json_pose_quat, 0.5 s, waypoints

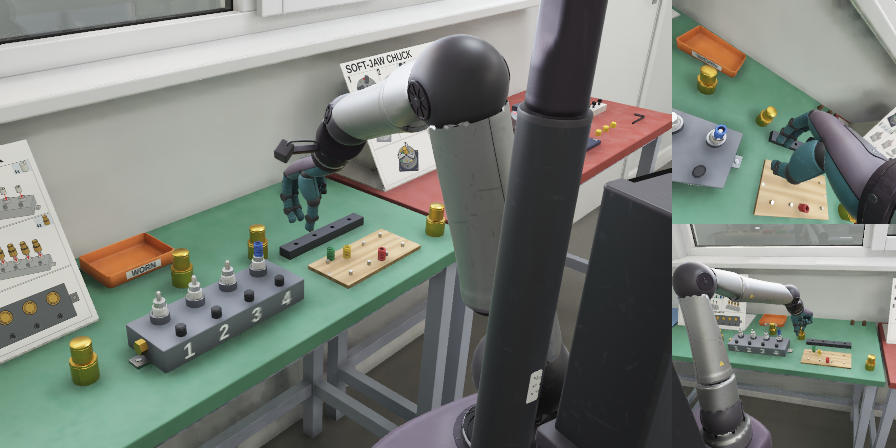R 563 24 112, 0 -1 -100, 100 7 0, 26, tips 16 26 125, 24 68 126, 7 68 126, -10 40 66, -21 39 59. Base. Camera -397 541 644, 77 -47 -44, -51 -86 2
{"arm": {"position": [0.563, 0.024, 0.112], "rotation": [0.003, 0.683, 0.731, -0.004], "gripper": 0.026, "thumb": [0.016, 0.026, 0.125], "index": [0.024, 0.068, 0.126], "middle": [0.007, 0.068, 0.126], "ring": [-0.010, 0.040, 0.066], "little": [-0.021, 0.039, 0.059]}, "base": [0.000, 0.000, 0.000]}

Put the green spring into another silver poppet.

{"arm": {"position": [0.576, -0.042, 0.068], "rotation": [0.000, 0.670, 0.743, -0.001], "thumb": [0.015, 0.026, 0.125], "little": [-0.021, 0.039, 0.058]}}
